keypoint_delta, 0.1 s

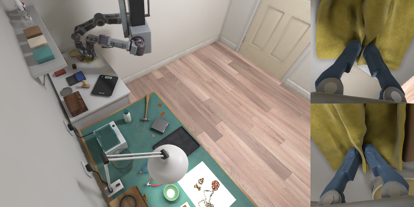R -695 1108 1404, 8 100 -5, -55 0 -83, 2. L -600 1107 1336, -21 97 14, 55 0 83, 5. Base. Camera 1182, 0 81 59, 100 1 0

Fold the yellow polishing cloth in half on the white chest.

R503502501502500503497500495 L503502501501500503496500496 B500500500
